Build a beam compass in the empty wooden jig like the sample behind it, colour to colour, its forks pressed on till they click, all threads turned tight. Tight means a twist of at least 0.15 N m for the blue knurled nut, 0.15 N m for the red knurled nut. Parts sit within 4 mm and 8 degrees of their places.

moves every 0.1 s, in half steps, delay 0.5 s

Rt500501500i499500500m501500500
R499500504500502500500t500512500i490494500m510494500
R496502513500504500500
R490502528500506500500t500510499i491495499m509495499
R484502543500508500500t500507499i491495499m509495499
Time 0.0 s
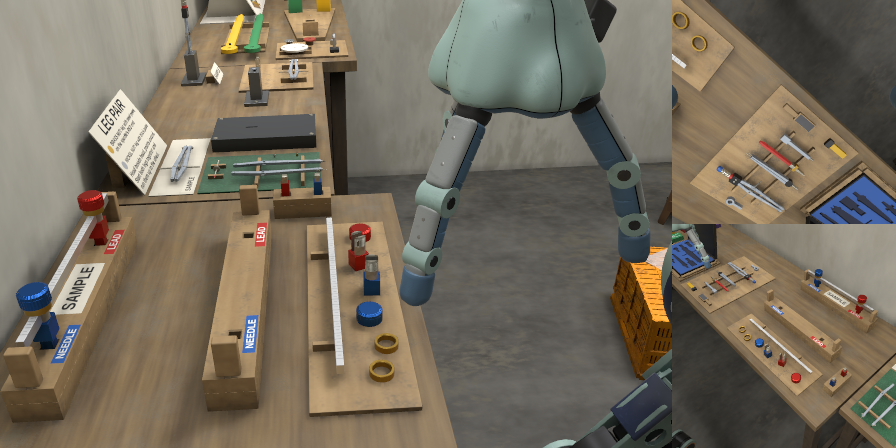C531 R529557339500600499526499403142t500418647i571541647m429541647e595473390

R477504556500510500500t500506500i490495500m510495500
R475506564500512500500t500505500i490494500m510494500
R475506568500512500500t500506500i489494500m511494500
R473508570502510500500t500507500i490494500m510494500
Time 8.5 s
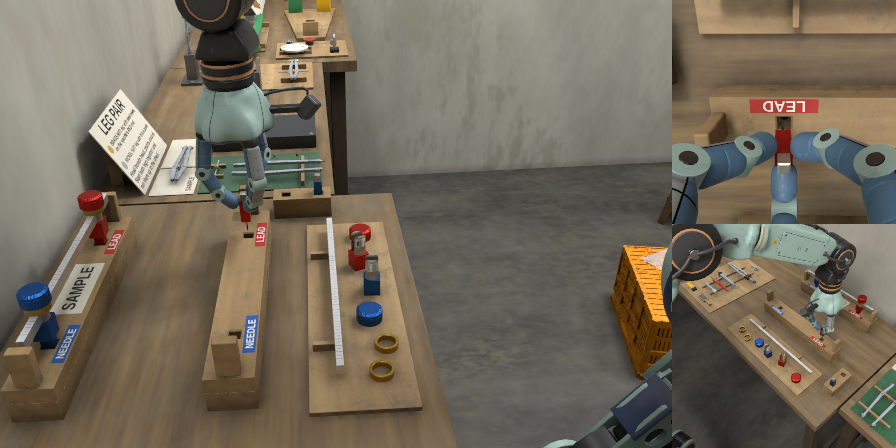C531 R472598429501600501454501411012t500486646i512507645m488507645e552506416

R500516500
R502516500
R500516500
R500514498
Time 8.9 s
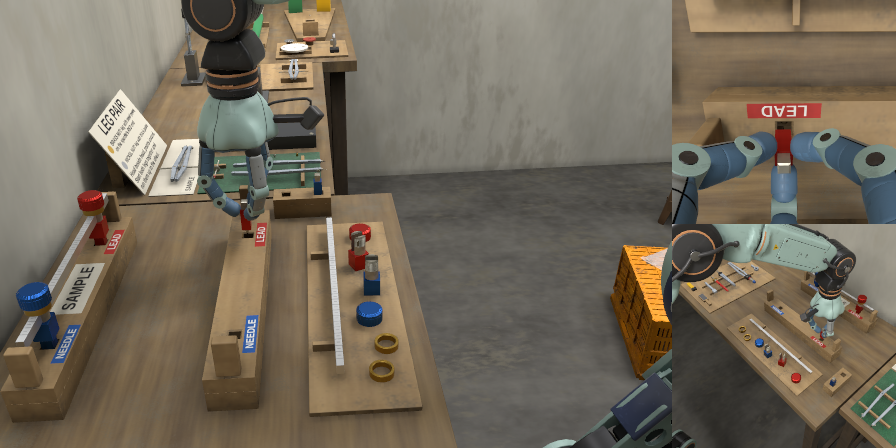C531 R472601430499600498454498411012t500486646i512507645m488507645e552506417

R500512500t500502499i498498499m502499499
R500508500t500501500i499499500m501500500
Rt500499500i501501500m499501500
Rt500497500i503502500m497502500
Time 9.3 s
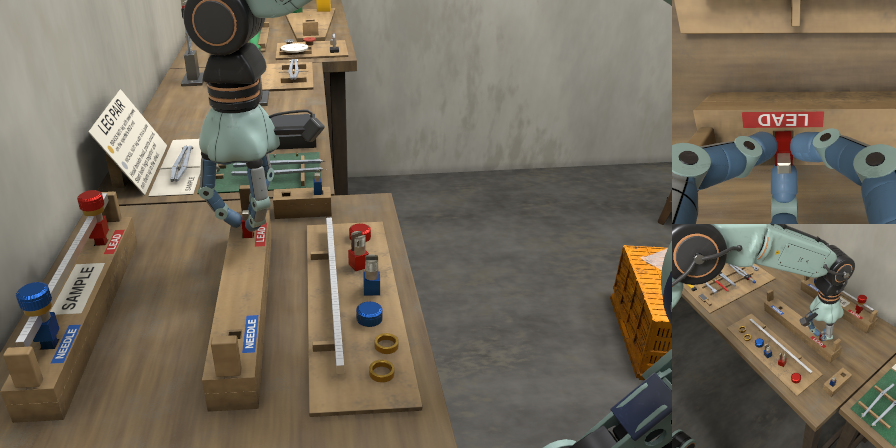C531 R472605430499600498454498411012t500486646i512507645m488507645e551508417

Rt500496500i503502500m496502500
Rm497501500
Rt500497500i503501500m497501500
Ri503501501m498501501
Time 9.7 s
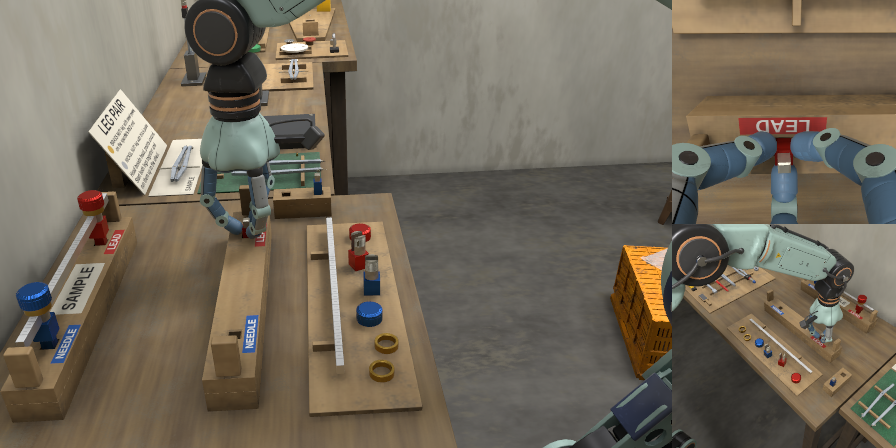C531 R472607429499600498454498411013t500485646i512507646m488507645e550509417

Rt500498501i502501501m498501501
hold
Ri501501500
hold
hold
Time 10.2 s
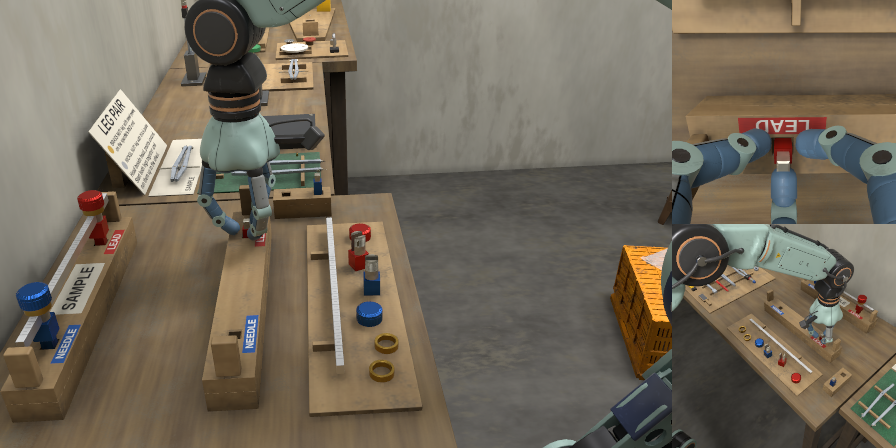C531 R472607429499600498454498411022t500481646i516509646m484509645e550509417

R500484500
R500470500
R500472500
R503478504
R510472517
R523462535
R544466571502500500500
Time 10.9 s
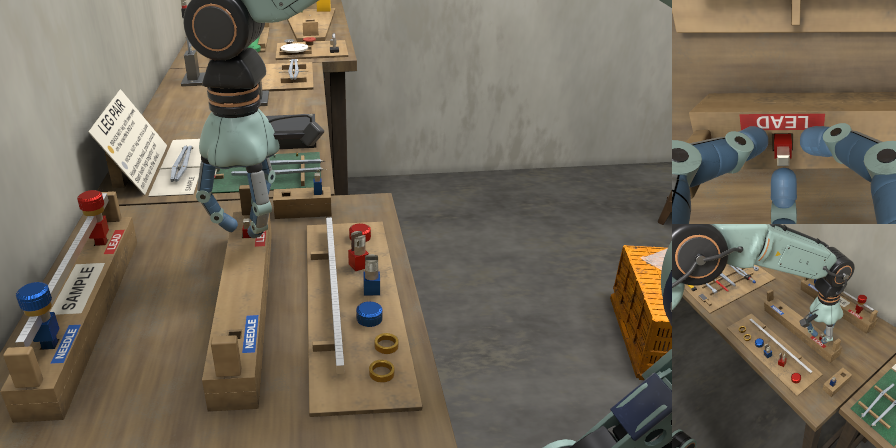C531 R472605429499600498454498411026t500479647i518511646m482510646e550508417

R562478600
R572490613502500498500
R570500611
R552514582502498498500
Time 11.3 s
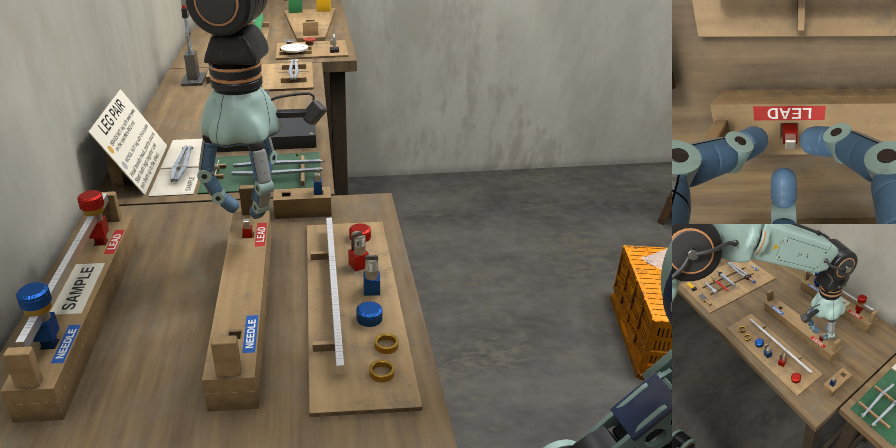C531 R473599432499600498454498411026t500479647i518511646m482510646e553505417

R531524548
R513526520
R503520508
R500510500
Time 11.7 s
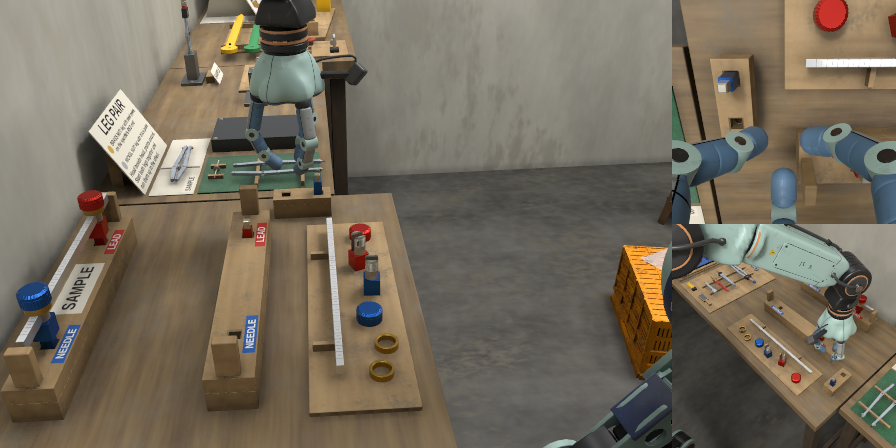C531 R488595454499600499454499411026t500479647i518511646m482510646e561496425

hold
hold
hold
R500516500500502500500
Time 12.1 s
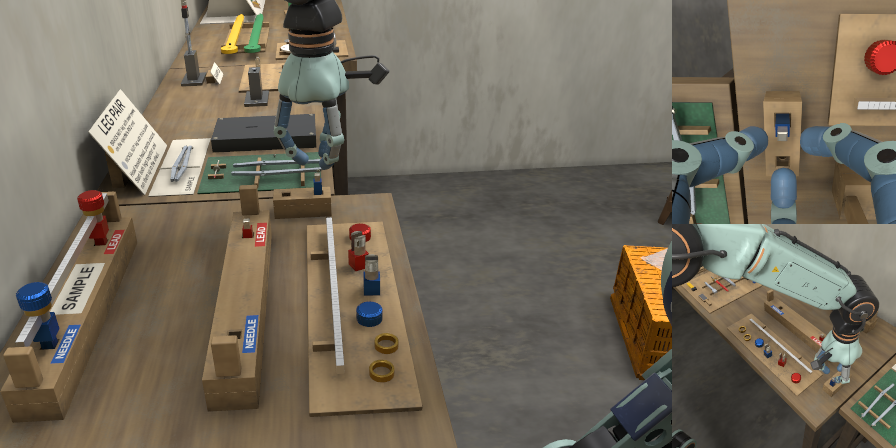C531 R494599463500600499454499411026t500479647i518511646m482510646e563495430

R500530500
R500532500
R500528500t500505499i496498500m504498500
R500520500
R500514500t500504500i496498500
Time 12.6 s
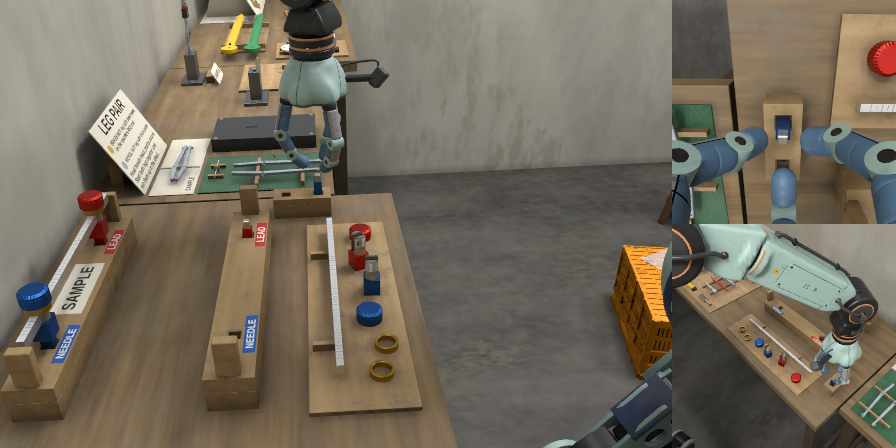C531 R494600463500600500454500411026t500479647i518511646m482510646e562496430

Rt500502500i497498499m503498499
Rt500504499i495497498m505497498
Rt500501499i498499499m502499499
Rt500503498i496497498m504498498
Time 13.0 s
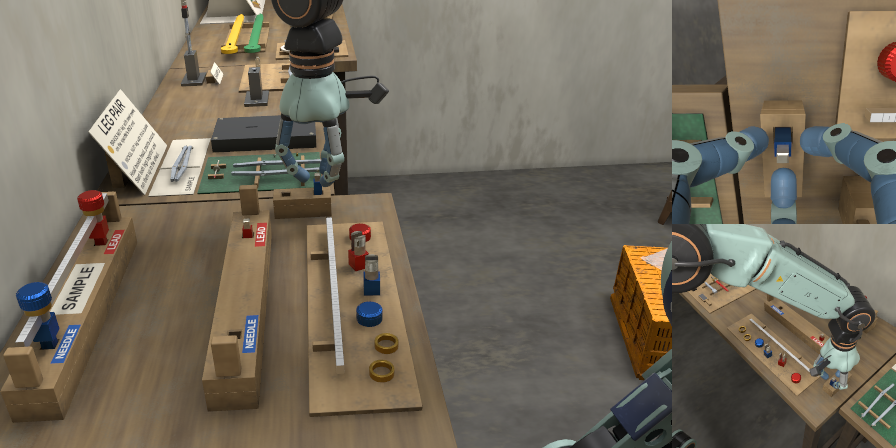C531 R494606463500600500454500411024t500480647i518510646m483510646e560499431

hold
Rt500503499
R500500500i497498499
hold
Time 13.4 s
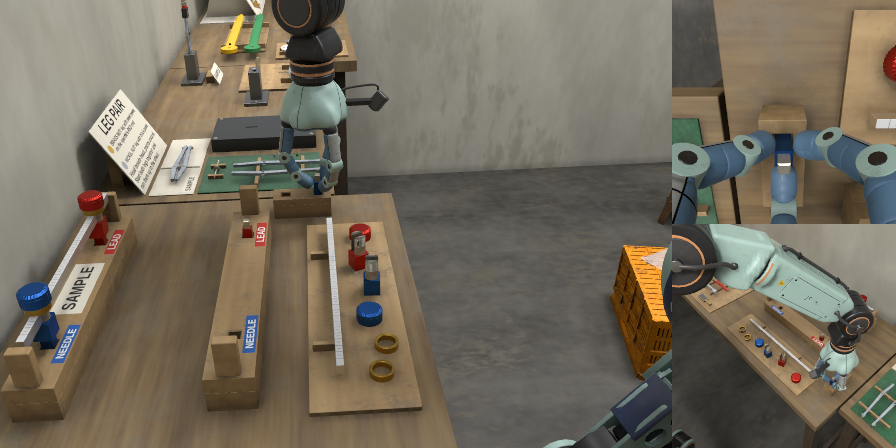C531 R494608463500600500454500411014t500485646i513508646m487507646e560499431

hold
R500492500
R500480500
R500460500
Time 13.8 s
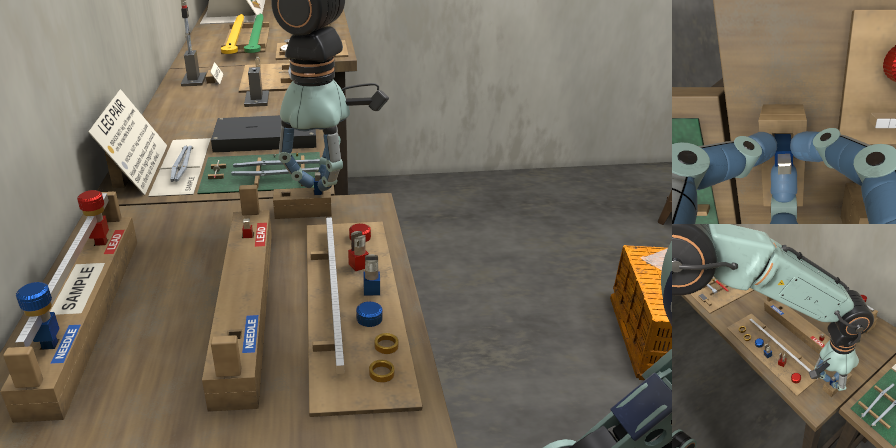C531 R494608463500600500454500411012t500486645i512507645m488507645e560499431

R500448498
R496458486
R494478471
R488486441
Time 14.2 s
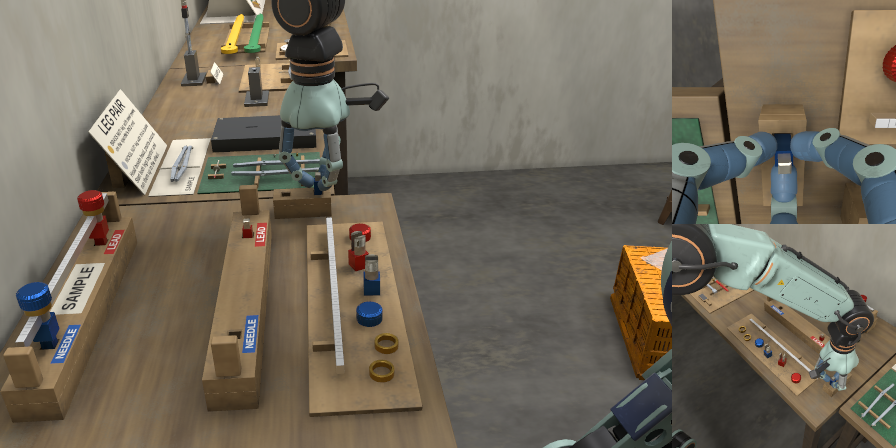C531 R494608463500600500454500411012t500486646i512507646m488507645e560499431

R482488414
R477490394
R473490379
R473492375500500500500
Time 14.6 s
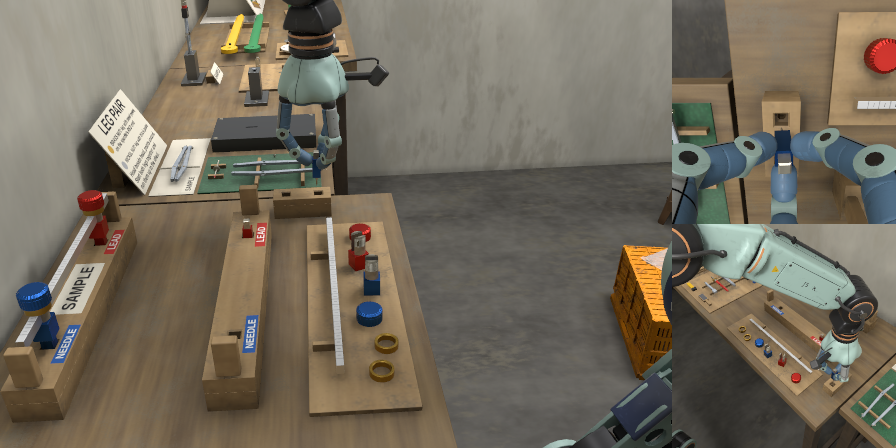C531 R493599462500600500454500411012t500486646i512507646m488507645e563495429

R472494373
R473496377
R473498375
R472500373i496498498m502498499
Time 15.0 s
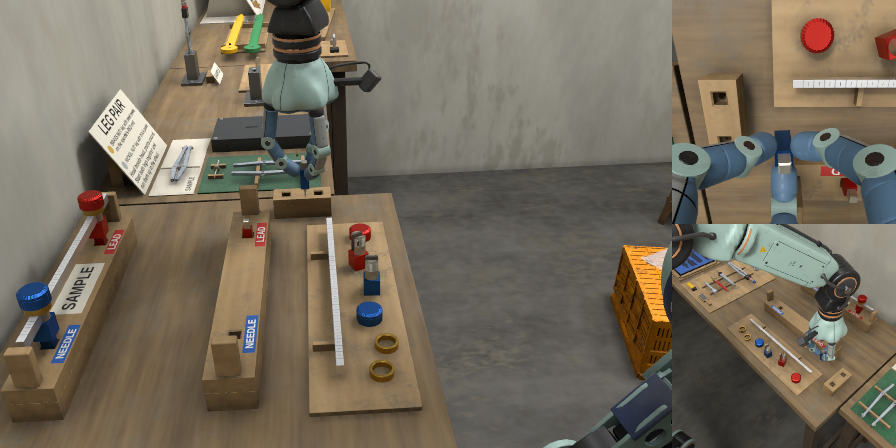C531 R489596444500600500454500411012t500486646i512507646m488507645e563493421

R475500374
R476502386
R479504404
R485506433
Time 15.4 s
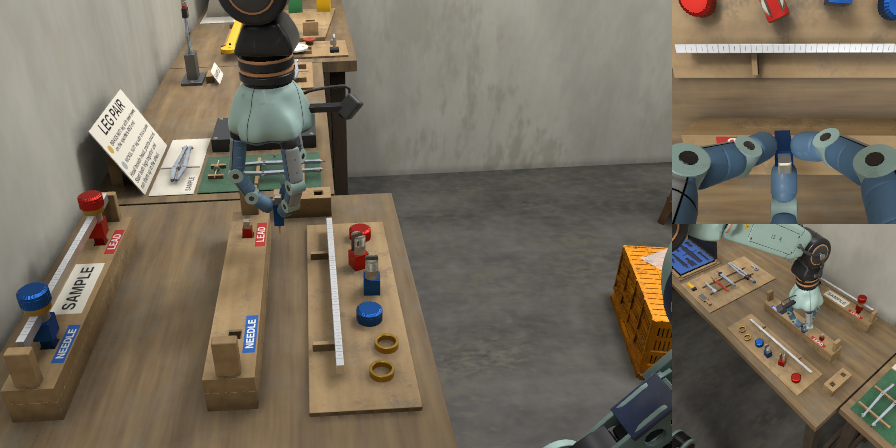C531 R483594417500600501454501411012t500486646i512507646m488507645e561494410

R493508461
R498512482
R499516496
hold
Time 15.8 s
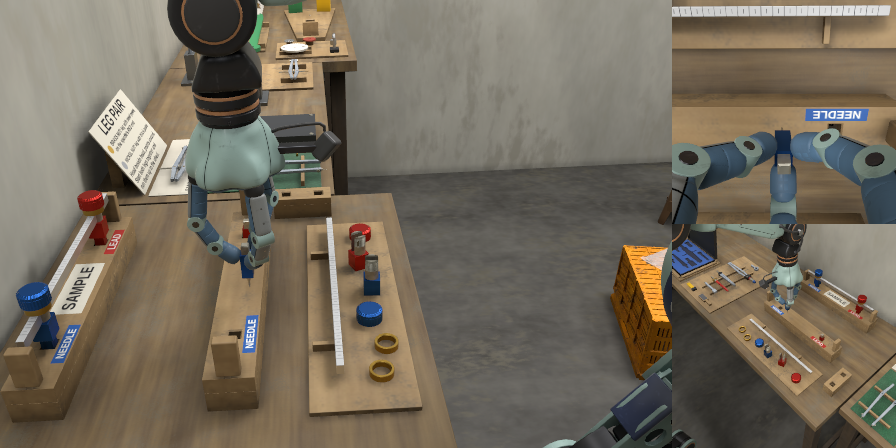C531 R477594390501600501454501411012t500486646i512507645m488506645e557500399

hold
R500500500
hold
R500502500500498500500
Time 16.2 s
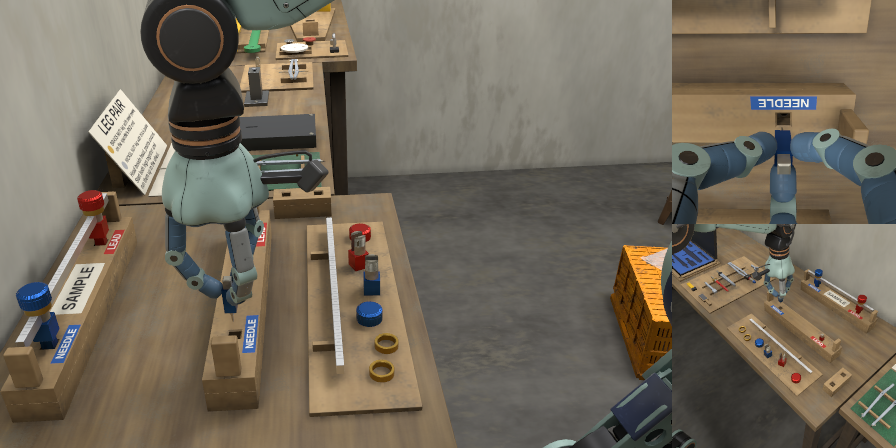C531 R475596379500600500454500411012t500486646i512507645m488506645e554504394

R500512502496496501500
R501522504492496503500
R499524504
R500520500
R500518498
